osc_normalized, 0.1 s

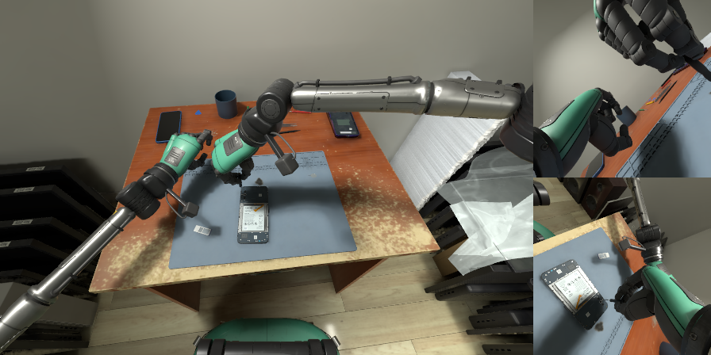R 457 66 847, 22 -7 -97, -28 95 -13, 1, tips 13 35 124, 21 50 123, 4 52 123, -9 33 67, -19 34 62. L 574 161 824, 74 -24 -63, -53 37 -76, 11, tips 17 -29 106, 18 -65 108, 7 -44 74, -10 -40 66, -21 -39 60. Base. Head 0 44. Camera 148 0 1258, 60 0 -80, 0 -100 0

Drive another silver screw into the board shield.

[-0.001, -0.003, 0.000, 0.000, 0.001, 0.184, 1.00, 0.000, 0.000, 0.000, 0.000, 0.000, 0.000, 0.000, 0.000, 0.000, 0.000, 0.000, 0.000, 0.000, 0.000, 0.000, 0.000, 0.000, 0.000, 0.000, 0.000, 0.000, 0.77, 0.000, 0.000, 0.000, 0.000, 0.000, 0.000, 0.000, 0.000, 0.000, 0.000, 0.000, 0.000, 0.000, 0.000, 0.000, 0.000, 0.000, 0.000, 0.000, 0.000]
